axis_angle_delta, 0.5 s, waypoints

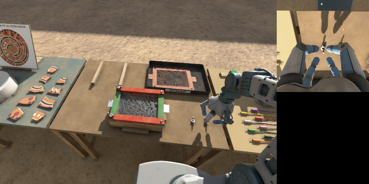R 422 -140 63, -1 1 -100, 68 74 0, 40, tips 0 -29 157, 29 0 157, 0 30 157, -29 0 158. Base. Head 9 50. Camera 16 175 688, 64 10 -77, 16 -99 0

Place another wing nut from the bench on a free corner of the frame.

position: 0.1 0.1 -0.3; rotation: -0.44 -0.77 -0.46 0.3; gripper: 4.0; thumb: 0.0 0.0 0.0; index: 0.0 0.0 0.0; middle: 0.0 0.0 0.0; ring: 0.0 0.0 0.0
base: 0.0 0.0 0.0
